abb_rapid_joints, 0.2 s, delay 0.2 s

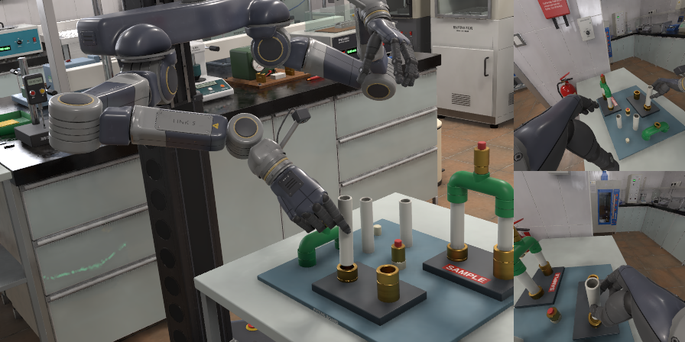R joints 63 88 -104 104 39 -44 114, 577 -230 139, 35 48 -80, 81 -58 0, 8, tips 15 31 124, 16 64 125, 6 45 63, -10 43 56, -22 42 51. L joints 37 71 -39 109 68 -97 47, 473 98 326, -1 -43 -90, -97 21 -9, 96, tips 15 12 123, 21 -106 124, 4 -106 125, -13 -107 122, -28 -104 102. Torso joints 527. Base. Camera 1197 -1114 629, -64 70 -33, 76 65 -10
T_ROB_R: MoveAbsJ [62.9,87.7,-103.5,104.3,39.4,-44.2,114.0], vmax, fine, tool0;
T_ROB_R: g_MoveTo 8.3;
T_ROB_R: Set_thumb [15.4,31.3,124.3];
T_ROB_R: Set_index [15.7,64.5,125.2];
T_ROB_R: Set_middle [6.4,44.8,62.7];
T_ROB_R: Set_ring [-9.9,43.0,55.8];
T_ROB_R: Set_little [-21.8,41.8,50.8];
T_ROB_L: MoveAbsJ [36.7,70.9,-38.5,109.4,68.1,-97.4,46.8], vmax, fine, tool0;
T_ROB_L: g_MoveTo 96.0;
T_ROB_L: Set_thumb [15.1,12.0,123.1];
T_ROB_L: Set_index [21.1,-105.6,124.2];
T_ROB_L: Set_middle [4.0,-106.2,125.3];
T_ROB_L: Set_ring [-12.5,-106.9,121.5];
T_ROB_L: Set_little [-28.1,-104.4,102.2];
Set_torso [527.2];
Set_base [0.0,0.0,0.0];

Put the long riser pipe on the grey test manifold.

T_ROB_R: MoveAbsJ [64.4,83.3,-104.4,105.1,32.4,-43.7,115.9], vmax, fine, tool0;
T_ROB_R: g_MoveTo 0.0;
T_ROB_R: Set_thumb [16.2,42.2,121.1];
T_ROB_R: Set_index [17.2,53.4,122.1];
T_ROB_R: Set_middle [6.4,44.9,62.7];
T_ROB_R: Set_ring [-10.0,43.3,55.6];
T_ROB_R: Set_little [-21.3,41.3,51.1];
Set_base [0.0,0.1,0.0];
